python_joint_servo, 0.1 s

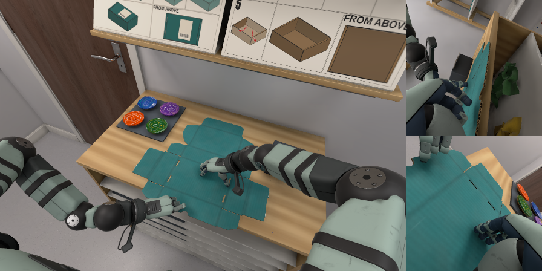R joints 100 24 47 87 14 -20 -100, 502 -50 15, 1 -1 -100, 10 99 -1, 81, tips 13 -10 103, 18 89 104, 3 90 105, -11 90 102. L joints 61 46 50 130 -45 37 -154, 356 37 -1, 45 -18 -87, -45 80 -40, 33, tips 13 -8 92, 12 -71 93, 5 -37 62, -9 -34 56. Torso joints 784. Base. Camera 153 -125 645, 62 22 -75, 36 -93 2
right.servo_j([1.737, 0.413, 0.812, 1.525, 0.242, -0.349, -1.751])
right.gripper.move(0.081)
right.move_thumb(0.013, -0.010, 0.103)
right.move_index(0.018, 0.089, 0.104)
right.move_middle(0.003, 0.090, 0.105)
right.move_ring(-0.011, 0.090, 0.102)
left.servo_j([1.068, 0.795, 0.875, 2.266, -0.779, 0.641, -2.694])
left.gripper.move(0.033)
left.move_thumb(0.013, -0.008, 0.092)
left.move_index(0.012, -0.071, 0.093)
left.move_middle(0.005, -0.037, 0.062)
left.move_ring(-0.009, -0.034, 0.056)
torso.move(0.784)
base.move(0.000, 0.000, 0.000)

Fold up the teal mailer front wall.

right.servo_j([1.721, 0.407, 0.807, 1.507, 0.234, -0.348, -1.758])
left.servo_j([1.071, 0.795, 0.875, 2.264, -0.773, 0.641, -2.687])
left.move_index(0.013, -0.070, 0.093)
left.move_middle(0.005, -0.036, 0.062)
